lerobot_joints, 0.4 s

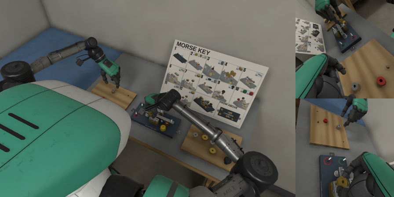R joints 80 39 -83 110 66 -57 20, 461 8 89, 0 0 -100, 60 80 0, 10, tips 15 30 124, 15 65 126, 6 45 62, -11 43 56, -22 41 51. L joints 87 51 -90 67 125 -76 -83, 541 268 78, 0 0 -100, 3 100 0, 32, tips 15 -15 124, 15 -79 126, 6 -44 74, -10 -40 66, -21 -39 59. Torso joints 281. Base. Camera -45 -220 849, 58 28 -77, 44 -90 1
{"right_j1.pos": 79.8, "right_j2.pos": 39.2, "right_j3.pos": -83.0, "right_j4.pos": 110.4, "right_j5.pos": 66.0, "right_j6.pos": -56.6, "right_j7.pos": 20.3, "right_grip.pos": 10, "right_thumb_x.pos": 14.8, "right_thumb_y.pos": 29.9, "right_thumb_z.pos": 124.5, "right_index_x.pos": 14.9, "right_index_y.pos": 64.7, "right_index_z.pos": 125.7, "right_middle_x.pos": 6.5, "right_middle_y.pos": 44.7, "right_middle_z.pos": 62.4, "right_ring_x.pos": -10.5, "right_ring_y.pos": 42.6, "right_ring_z.pos": 56.0, "right_little_x.pos": -21.9, "right_little_y.pos": 41.5, "right_little_z.pos": 51.0, "left_j1.pos": 87.5, "left_j2.pos": 51.3, "left_j3.pos": -90.0, "left_j4.pos": 66.8, "left_j5.pos": 125.0, "left_j6.pos": -76.1, "left_j7.pos": -83.2, "left_grip.pos": 33, "left_thumb_x.pos": 15.1, "left_thumb_y.pos": -14.6, "left_thumb_z.pos": 124.3, "left_index_x.pos": 15.3, "left_index_y.pos": -79.5, "left_index_z.pos": 125.5, "left_middle_x.pos": 6.4, "left_middle_y.pos": -43.8, "left_middle_z.pos": 74.3, "left_ring_x.pos": -10.4, "left_ring_y.pos": -40.1, "left_ring_z.pos": 66.4, "left_little_x.pos": -21.0, "left_little_y.pos": -39.4, "left_little_z.pos": 59.4, "t1.pos": 281.3, "forward.pos": 0.0, "left.pos": 0.0, "turn_left.pos": 0.0}

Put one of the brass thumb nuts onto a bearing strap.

{"right_j1.pos": 79.5, "right_j2.pos": 39.2, "right_j3.pos": -83.2, "right_j4.pos": 110.2, "right_j5.pos": 65.6, "right_j6.pos": -56.3, "right_j7.pos": 20.3, "right_grip.pos": 0, "right_thumb_x.pos": 16.0, "right_thumb_y.pos": 44.1, "right_thumb_z.pos": 120.0, "right_index_x.pos": 16.9, "right_index_y.pos": 49.9, "right_index_z.pos": 121.4, "right_middle_x.pos": 6.4, "right_middle_y.pos": 44.8, "right_middle_z.pos": 62.3, "right_ring_x.pos": -10.8, "right_ring_y.pos": 42.9, "right_ring_z.pos": 55.7, "right_little_x.pos": -21.3, "right_little_y.pos": 41.0, "right_little_z.pos": 51.4, "left_j1.pos": 87.5, "left_j2.pos": 51.4, "left_j3.pos": -90.0, "left_j4.pos": 66.8, "left_j5.pos": 125.0, "left_j6.pos": -76.1, "left_j7.pos": -83.1, "left_grip.pos": 34, "left_thumb_x.pos": 14.9, "left_thumb_y.pos": -14.4, "left_thumb_z.pos": 124.3, "left_index_x.pos": 15.3, "left_index_y.pos": -79.5, "left_index_z.pos": 125.5, "left_middle_x.pos": 6.4, "left_middle_y.pos": -43.8, "left_middle_z.pos": 74.4, "left_ring_x.pos": -10.4, "left_ring_y.pos": -40.1, "left_ring_z.pos": 65.9, "left_little_x.pos": -20.8, "left_little_y.pos": -39.4, "left_little_z.pos": 59.4, "t1.pos": 281.3, "forward.pos": 0.1, "left.pos": 0.2, "turn_left.pos": 0.0}
